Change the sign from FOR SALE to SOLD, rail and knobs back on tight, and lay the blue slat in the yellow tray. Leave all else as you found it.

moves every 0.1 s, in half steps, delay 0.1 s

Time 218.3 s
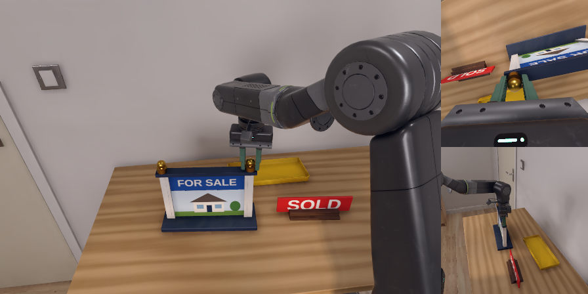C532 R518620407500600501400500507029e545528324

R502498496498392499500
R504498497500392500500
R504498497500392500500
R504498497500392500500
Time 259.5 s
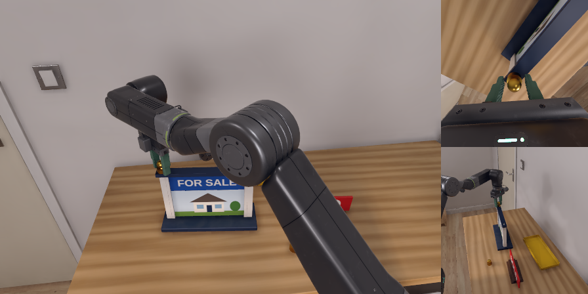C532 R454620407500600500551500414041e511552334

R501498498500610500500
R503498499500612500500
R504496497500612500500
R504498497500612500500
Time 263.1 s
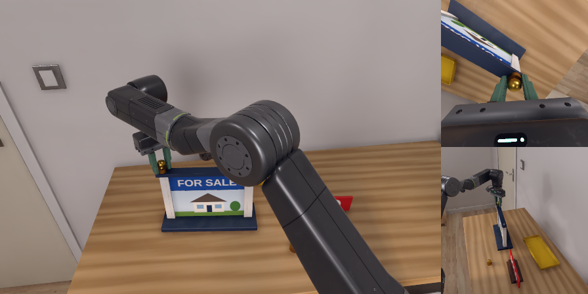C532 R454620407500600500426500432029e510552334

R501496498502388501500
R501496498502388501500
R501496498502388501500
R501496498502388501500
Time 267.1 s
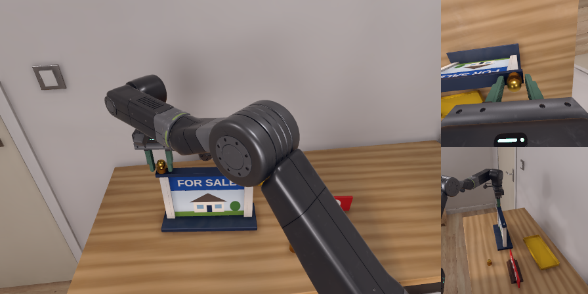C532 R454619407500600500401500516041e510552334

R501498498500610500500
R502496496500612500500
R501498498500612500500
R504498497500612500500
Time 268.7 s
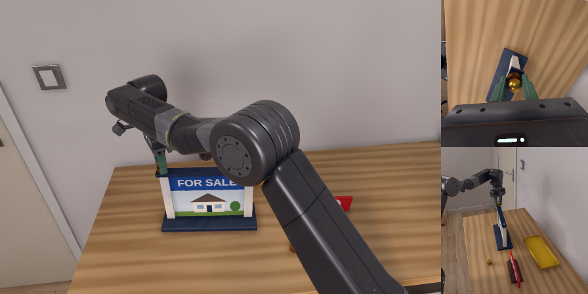C532 R454619407500600500446500584029e510552334

R503498499502388501500
R503498499502388501500
R501498498500388500500
R501498498500388500500
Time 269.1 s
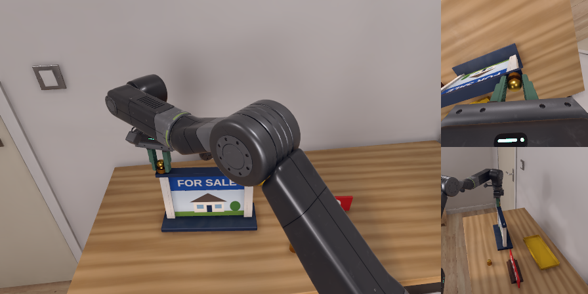C532 R454619407500600500402500518029e510552334

R501498498502388501500
R501498498502388501500
R501498498500388500500
R501498498500388500500
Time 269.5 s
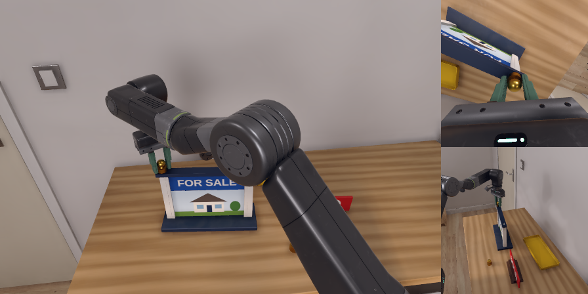C532 R454619407500600500420500440029e510552334

R501498498502388501500
R501498498502390501500
R501498498502390501500
R501498498502388501500
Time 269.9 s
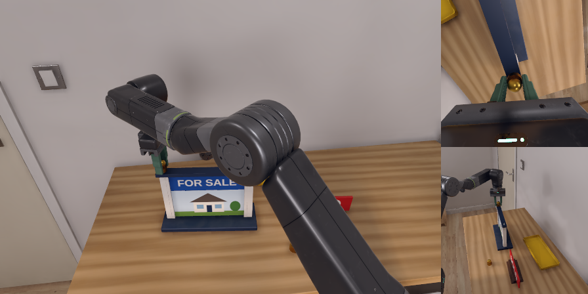C532 R454619407500600500499500400029e510552334

R501498498502388501500
R501498498502388501500
R501498498502388501500
R501498498502388501500
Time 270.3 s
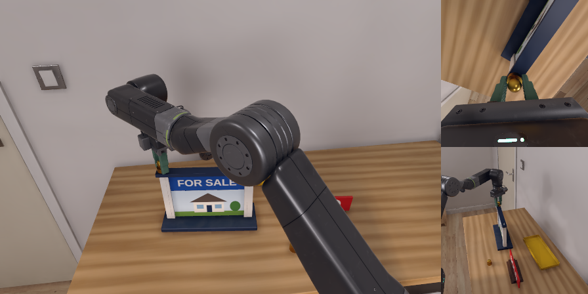C532 R454619408500600500573500432029e510552334

R501498498502388501500
R502498496502388501500
R502498496500388500500
R502498496500388500500
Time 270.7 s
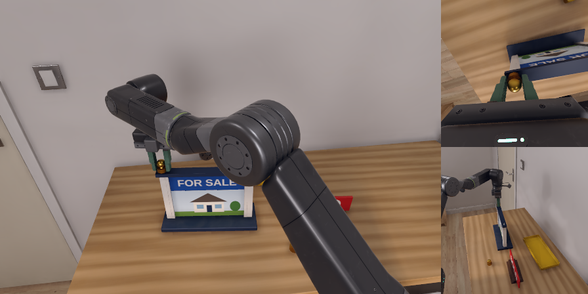C532 R454619408500600500600500497029e510552334

R502498496500396500500
R502498496500434500500
hold
R502498496500496500500
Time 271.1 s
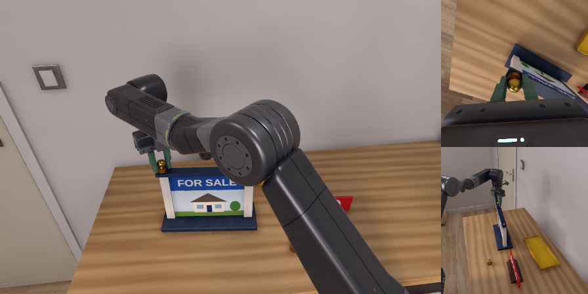C532 R454619408500600500584500554029e510552334

hold
hold
R502498496500496500512
R502498496500498500500
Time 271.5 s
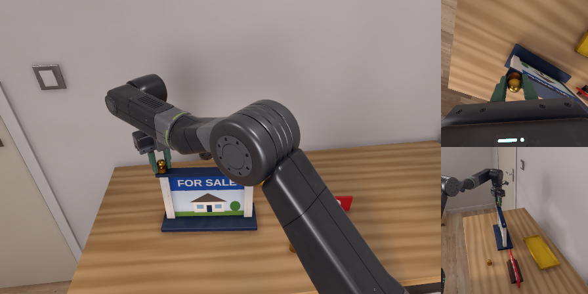C532 R454619408500600500584500555029e510552334

R502498496500538500500
R502498496500584500500
R503498499500608500500
R503498499500612500500
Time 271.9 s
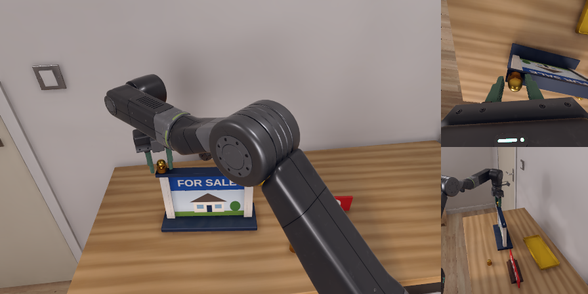C532 R454619407500600500598500520041e510552334

R503498499500612500500
R504496497500612500500
R504496497500612500500
R503498499502612501500
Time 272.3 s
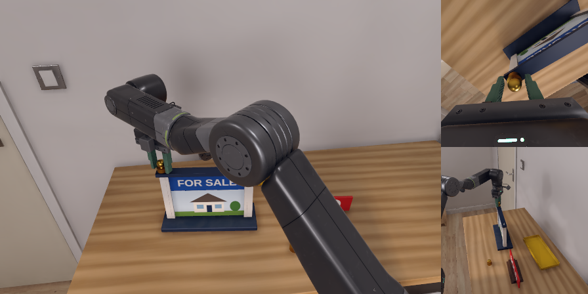C532 R454619407500600500581500442041e510552334

R501498498502612501500
R501498498499610502500
R501498498499610502500
R503498499500612500500
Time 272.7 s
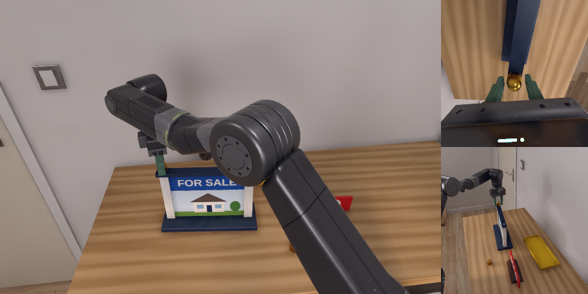C532 R454619407500600500513500401041e510552334

R504498497500612500500
R504498497500612500500
R504498497500612500500
R501498498499612502500
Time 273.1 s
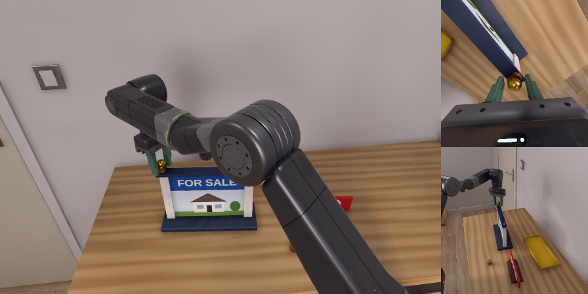C532 R454619407500600500435500424041e510552334

R501498498499610502500
R503496499500610500500
R504498497500612500500
R502498496500612500500
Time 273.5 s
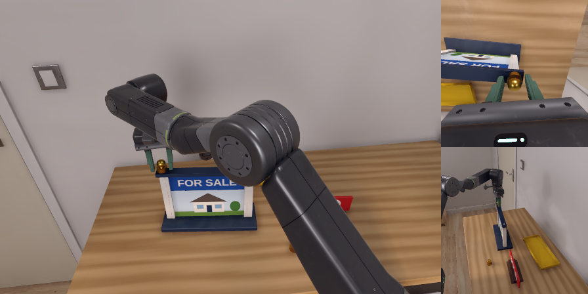C532 R454619408500600500400500495041e510552334

R501498498500612500500
R501498498500612500500
R504498497502610501500
R504496497502610501500
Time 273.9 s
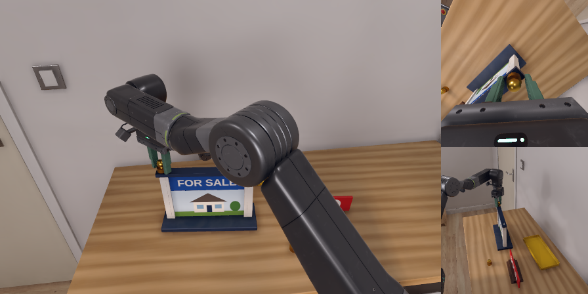C532 R454619407500600500429500570041e510553334

R501496498499612502500
R501498498499612502500
R503500499500612500500
R504498497500604500460
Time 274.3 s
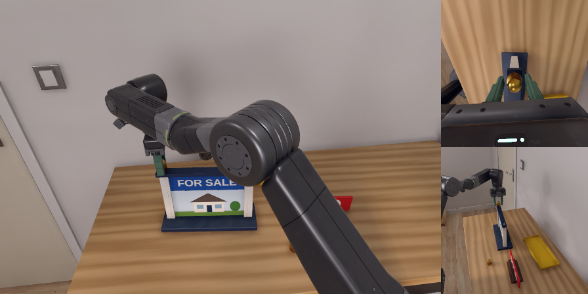C532 R454619407500600500503500600041e510552334

R502498496500572500500
R503498499502528501500
R501498498502466501500
R501496498500416500500
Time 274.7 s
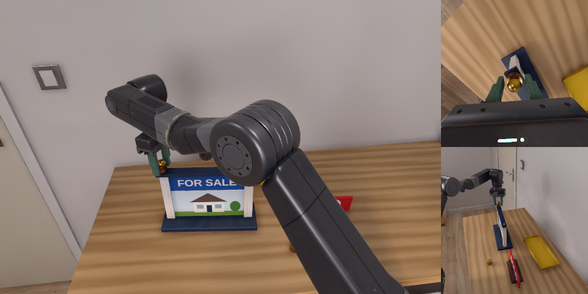C532 R454619407500600500540500592031e510552334

R501496498500392500500
R501496498500388500500
R501496498500388500500
R501496498500388500500
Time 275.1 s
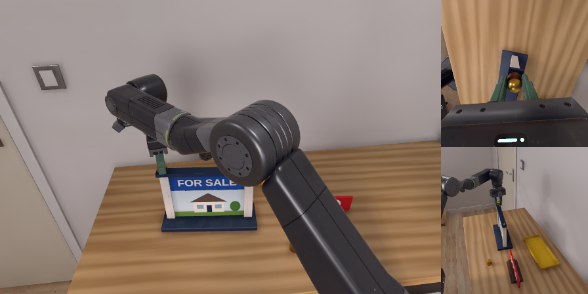C532 R454619407500600500465500594029e510552334

R501496498500388500500
R501496498500388500500
R501496498500388500500
R501496498500388500500
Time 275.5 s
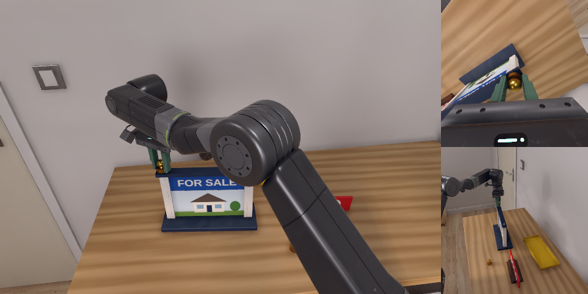C532 R454619407500600500407500537029e510552334

R501496498500390500500
R501496498500390500500
R501496498502388501500
R501496498502388501500
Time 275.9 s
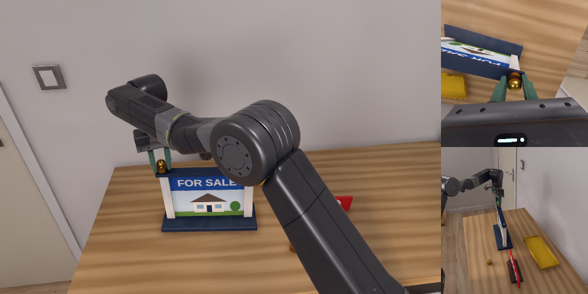C532 R454619407500600500409500458029e510552334

R501496498500388500500
R501496498500388500500
R501496498502388501500
R501496498502388501500
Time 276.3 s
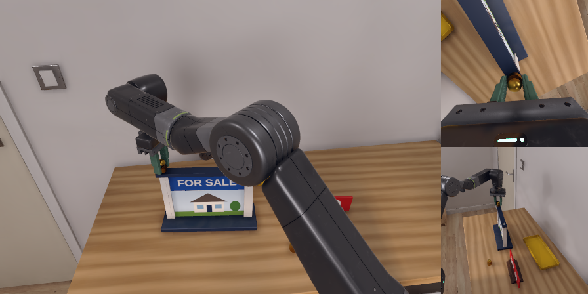C532 R454619407500600500479500402029e510552334

R501496498502388501500
R501496498502388501500
R501496498502388501500
R501496498502390501500
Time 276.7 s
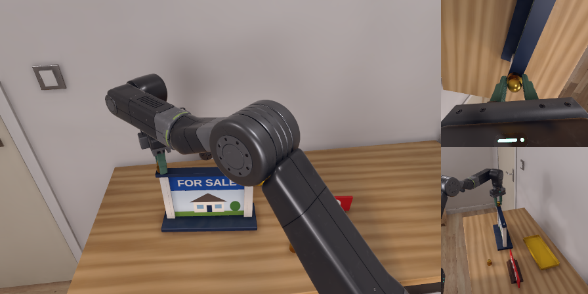C532 R454619407500600500558500418029e510552334

R501496498502390501500
R501496498502388501500
R501496498502388501500
R501496498502388501500
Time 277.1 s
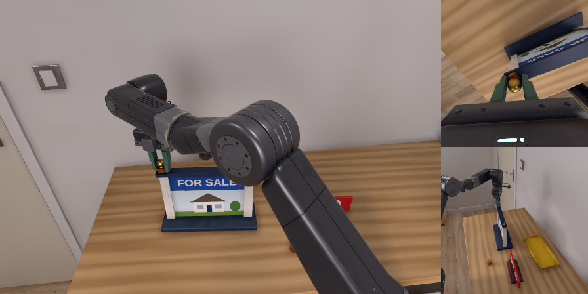C532 R454619408500600500599500486029e510552334

R501496498500388500500
R501496498500396500500
R501496498502434501500
hold
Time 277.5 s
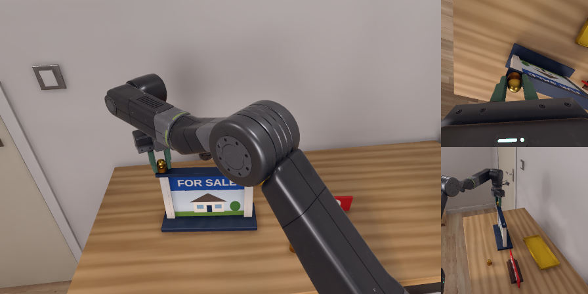C532 R454619407500600500586500550029e510552334

R501496498500496500500
hold
hold
R501496498500494500512
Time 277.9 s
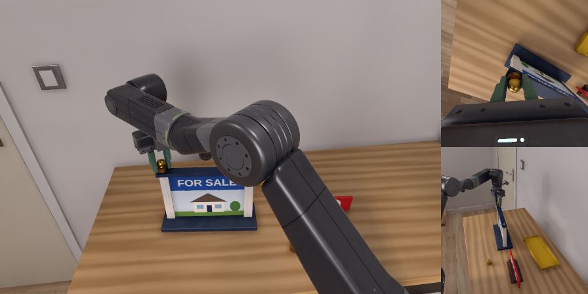C532 R454619407500600500584500554029e510552334

R501496498500498500500
R501496498502538501500
R501496498501584503500
R504498497499608502500
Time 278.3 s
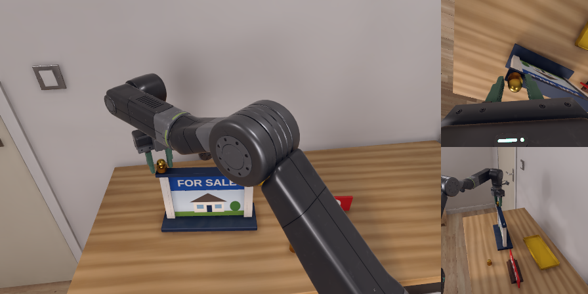C532 R454619407500600501595500530041e510552334

R505498498500612500500
R504498497500612500500
R502498496500610500500
R501498498500610500500
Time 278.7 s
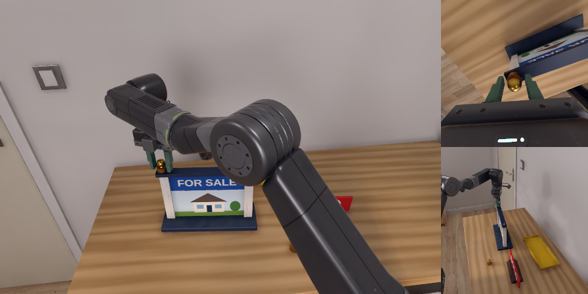C532 R454619407500600501591500459041e511552334

R501498498500612500500
R503498499499612502500
R504498497499612502500
R504498497500612500500
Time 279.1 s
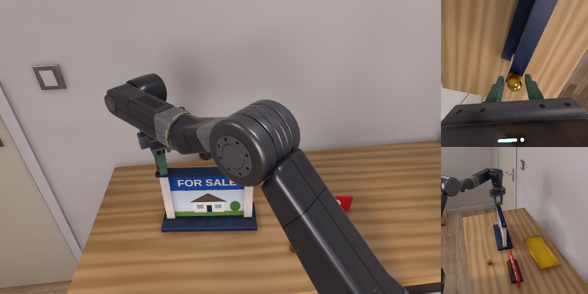C532 R454619408500600500532500405041e510552334

R501498498500612500500
R501498498500610500500
R503498499500610500500
R504498497500612500500
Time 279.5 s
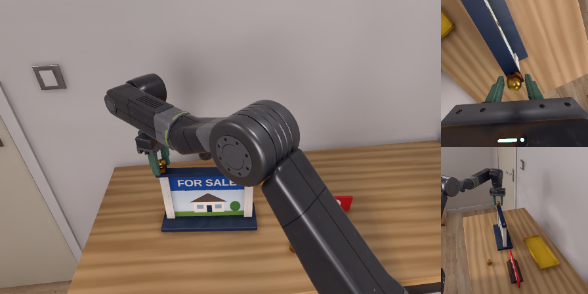C532 R454619407500600500453500412041e510552334

R504498497499612502500
R502496496499612502500
R503496499500612500500
R501498498500612500500
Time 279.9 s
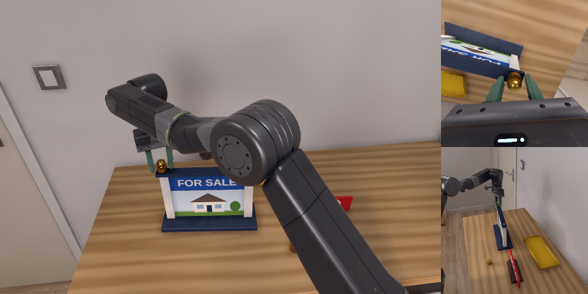C532 R454618407500600500403500475041e511552334

R501498498500610500500
R504498497500610500500
R504498497502612501500
R503498499502612501500
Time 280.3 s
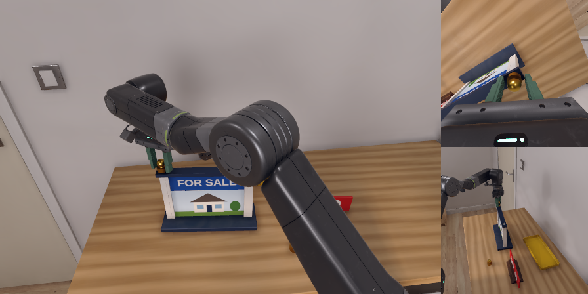C532 R454619407500600500416500554041e510552334

R501498498499612502500
R501498498499612502500
R504498497500610500500
R504496497500610500500
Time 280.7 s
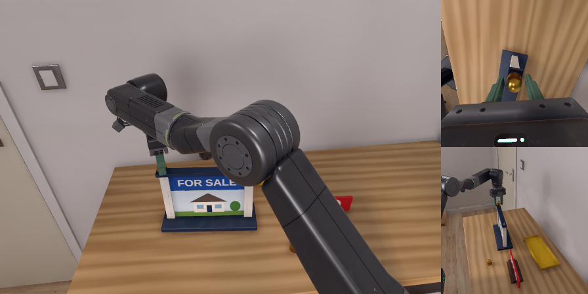C532 R454619408500600500482500598041e510552334

R501498498500606500460
R501498498500572500500
hold
R504496497502470501500
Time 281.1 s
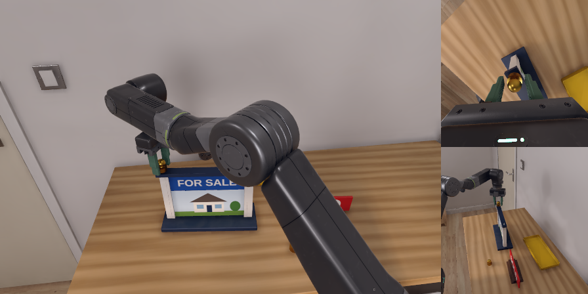C532 R454619407500600500543500590031e510553334

R504496497502422501500
R504496497500400500500
R504496497500396500500
R504496497500396500500
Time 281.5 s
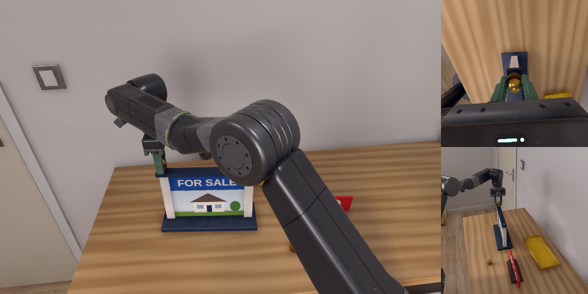C532 R454619407500600500489500599029e511552334

R503496499500396500500
R503496499500396500500
R503496499502396501500
R503496499502396501500
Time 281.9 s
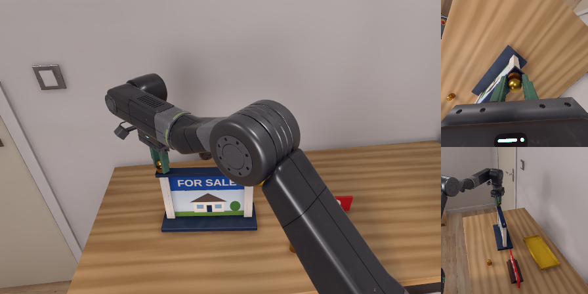C532 R454619407500600500423500564029e510552334

R503496499501396498500
R503496499502396501500
R501496498502398501500
R501496498502398501500
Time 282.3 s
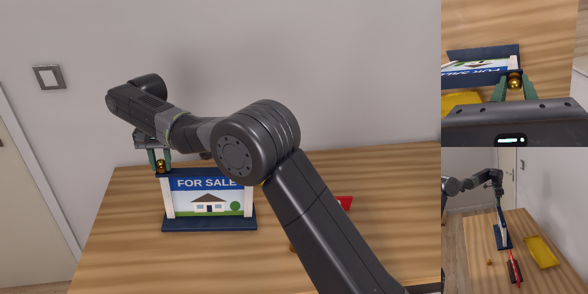C532 R454619407500600500400500493029e511552334

R501496498502396501500
R501496498502396501500
R501496498500396500500
R501496498500396500500
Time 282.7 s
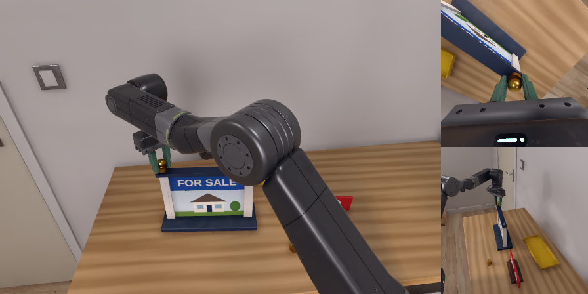C532 R454619407500600500433500426029e511552334

R501496498502396501500
R501496498502396501500
R501494498502394501500
R501494498502394501500
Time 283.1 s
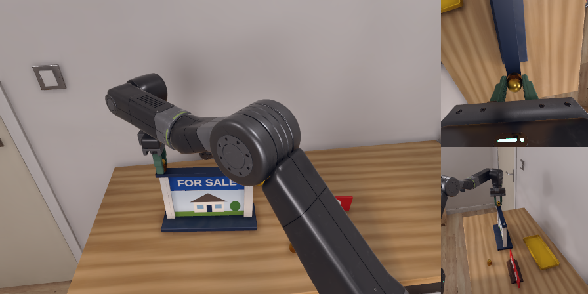C532 R454618407500600500503500400029e511552334

R501494498500394500500
R501496498500394500500
R501496498500394500500
R502494496502394501500
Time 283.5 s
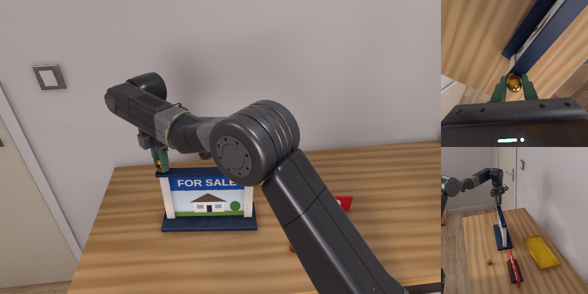C532 R454618408500600500579500439029e510552334

R502494496502400501500
R502496496500436500500
R503498499
R503498499500496500500
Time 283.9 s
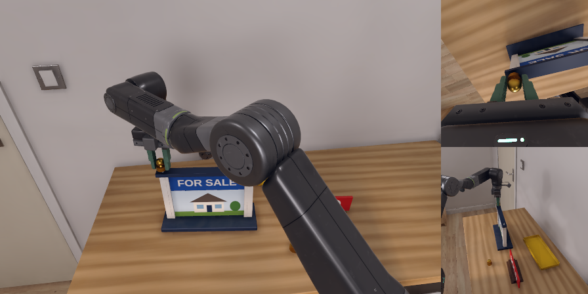C532 R454617407500600500598500482029e510552334

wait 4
R503496499
hold
hold
hold
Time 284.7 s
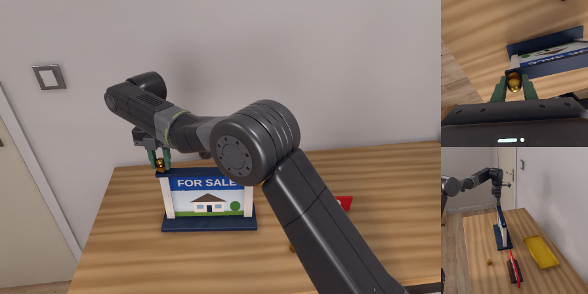C532 R454617408500600500598500482029e510552334

R504476497500504500500
R500458496500510500500
R491462487500516500500
R479482475500520500500
